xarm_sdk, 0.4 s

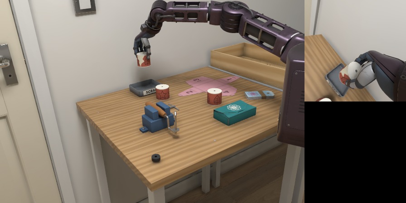R 692 -191 169, -1 0 -100, 97 -23 -1, 46, tips 13 10 104, 18 69 105, 4 69 105, -11 63 102, -23 64 92. Base. Camera 29 728 476, 52 -75 -41, -84 -54 -7
arm.set_servo_cartesian([691.6, -191.4, 168.8, -179.6, -0.2, 76.8])
arm.set_gripper_position(489)
arm.move_thumb(13.2, 10.2, 104.3)
arm.move_index(18.3, 68.9, 105.4)
arm.move_middle(3.5, 69.3, 105.2)
arm.move_ring(-10.7, 63.1, 102.4)
arm.move_little(-23.2, 64.4, 91.6)
base.move(0.0, 0.0, 0.0)

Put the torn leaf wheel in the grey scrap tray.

arm.set_servo_cartesian([707.1, -216.0, 96.3, -180.2, -0.2, 65.0])
arm.set_gripper_position(334)
arm.move_thumb(13.9, 28.0, 101.4)
arm.move_index(17.6, 57.5, 104.3)
arm.move_middle(3.9, 61.8, 104.0)
arm.move_ring(-10.7, 62.6, 102.4)
arm.move_little(-23.2, 65.1, 91.6)
base.move(-0.2, 0.2, 0.0)
